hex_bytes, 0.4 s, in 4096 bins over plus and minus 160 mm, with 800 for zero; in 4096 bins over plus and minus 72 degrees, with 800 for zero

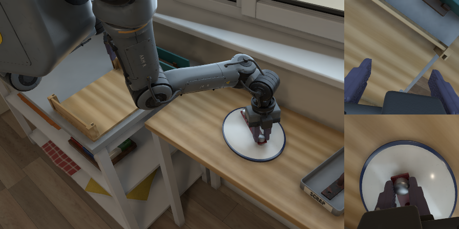R 177 810 729, 0 100 0, -99 0 -12, 24. L -269 661 1048, 0 100 0, 93 0 -37, 94. Base. Camera 1643, -9 68 73, 99 14 0

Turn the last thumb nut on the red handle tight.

8007FE8017FD801767956800800800800800800000800800800
